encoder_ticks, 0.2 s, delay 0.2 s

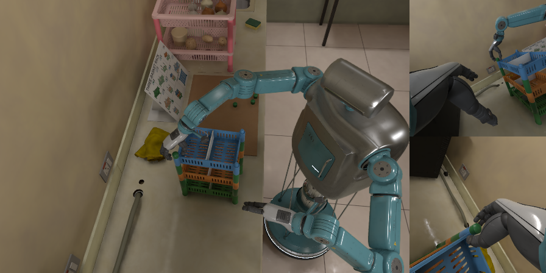R joints 105 12 -82 45 70 -75 36, 679 -142 359, 0 0 -100, 100 -4 0, 37, tips 15 21 124, 21 73 126, 4 73 126. L joints 57 56 -23 113 88 -65 17, 483 201 395, 18 -50 -84, -79 44 -43, 96, tips 16 13 123, 21 -104 125, 4 -107 125. Torso joints 415. Base. Camera 749 546 1418, -16 -56 -81, -93 35 -6
3242,2188,1114,2557,2841,1198,2452,37,15,21,124,21,73,126,4,73,126,2701,2683,1792,3338,3047,1309,2245,96,16,13,123,21,-104,125,4,-107,125,415,0,0,2048

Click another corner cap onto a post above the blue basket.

3302,2212,1148,2568,2857,1127,2423,38,15,21,124,21,73,126,4,73,125,2702,2682,1790,3339,3046,1309,2246,96,16,12,122,21,-105,124,4,-107,125,415,0,0,2048
